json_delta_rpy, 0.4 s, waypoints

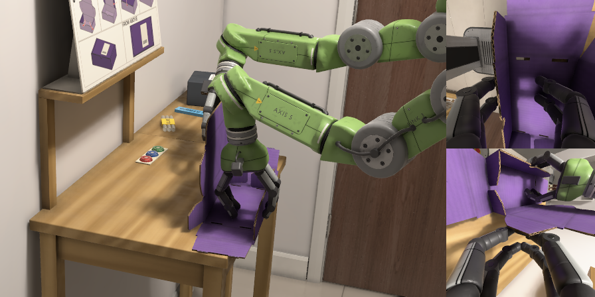R 578 -108 928, -3 74 -67, -3 67 74, 0, tips 18 -14 145, 18 -3 143, -18 5 146, -18 -6 146. L 452 47 843, -17 -6 -98, 98 4 -17, 48, tips 19 31 146, 18 -33 146, -18 -33 146, -18 33 147. Base. Camera 188 1383 1498, 22 -90 -36, -96 -26 6

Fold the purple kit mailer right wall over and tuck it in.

{"right": {"position": {"x": 1.1, "y": -24.7, "z": -4.0}, "rotation": {"roll": 0.2, "pitch": 0.2, "yaw": 0.2}, "thumb": {"thumb_x": 0.0, "thumb_y": 4.0, "thumb_z": 1.0}, "index": {"index_x": 0.0, "index_y": 6.4, "index_z": 3.1}, "middle": {"middle_x": 0.0, "middle_y": -1.1, "middle_z": -0.1}, "ring": {"ring_x": 0.0, "ring_y": 1.0, "ring_z": 0.0}}, "left": {"position": {"x": -3.1, "y": 1.6, "z": -10.8}, "rotation": {"roll": -0.8, "pitch": 1.9, "yaw": -0.1}, "grip": 0.44, "thumb": {"thumb_x": -0.1, "thumb_y": 13.3, "thumb_z": 2.5}, "index": {"index_x": 0.0, "index_y": 6.4, "index_z": -1.3}, "middle": {"middle_x": 0.0, "middle_y": 5.4, "middle_z": -0.8}, "ring": {"ring_x": 0.0, "ring_y": 0.4, "ring_z": 0.0}}, "base": {"forward": 0.1, "left": 0.0, "turn_left": 0.0}}
